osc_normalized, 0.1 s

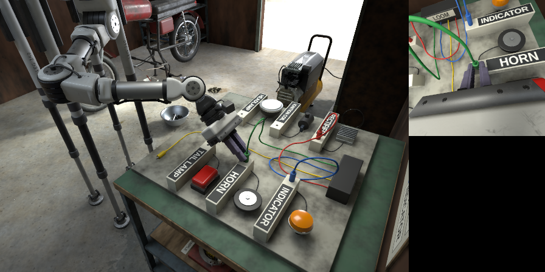R 899 -99 75, 71 1 -71, 1 -100 0, 12. Base. Camera 1157 -576 558, -50 61 -61, 80 60 -6

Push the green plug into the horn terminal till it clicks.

[0.000, 0.000, 0.000, 0.000, 0.000, 0.000, 0.99, 0.000, 0.000, 0.000]
